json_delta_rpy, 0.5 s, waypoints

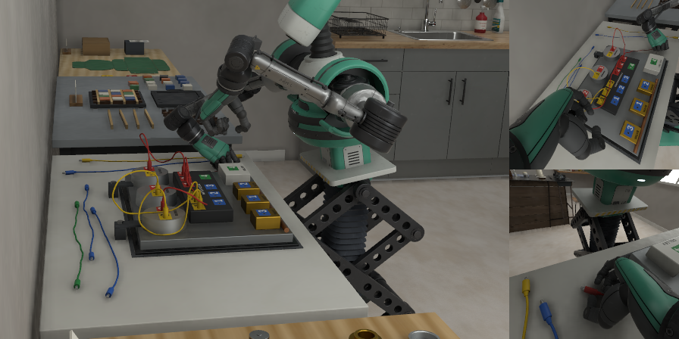R 274 -235 2, -36 -37 -86, -70 71 -1, 11, tips 17 28 106, 17 66 108, 6 43 74, -10 40 66, -22 39 59. L 396 369 262, -42 -13 -90, -73 64 25, 12, tips 18 -28 106, 17 -66 108, 7 -43 74, -10 -41 66, -22 -39 60. Base. Camera 766 1971 680, -24 -93 -29, -97 24 4

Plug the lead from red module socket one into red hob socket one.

{"right": {"position": {"x": 0.1, "y": -0.1, "z": -5.7}, "grip": 0.11, "thumb": {"thumb_x": -0.2, "thumb_y": -0.1, "thumb_z": 0.1}, "index": {"index_x": -0.1, "index_y": -0.1, "index_z": 0.0}, "middle": {"middle_x": -0.2, "middle_y": 0.2, "middle_z": -0.1}, "ring": {"ring_x": -0.1, "ring_y": 0.3, "ring_z": -0.4}, "little": {"little_x": 0.9, "little_y": -0.3, "little_z": -0.1}}, "left": {"position": {"x": 0.0, "y": 0.1, "z": 0.0}, "thumb": {"thumb_x": 0.0, "thumb_y": -0.1, "thumb_z": 0.0}, "index": {"index_x": -0.1, "index_y": -0.2, "index_z": -0.2}, "middle": {"middle_x": 0.0, "middle_y": -0.1, "middle_z": 0.1}, "ring": {"ring_x": 0.0, "ring_y": 0.0, "ring_z": -0.6}, "little": {"little_x": 0.2, "little_y": 0.0, "little_z": 0.0}}}
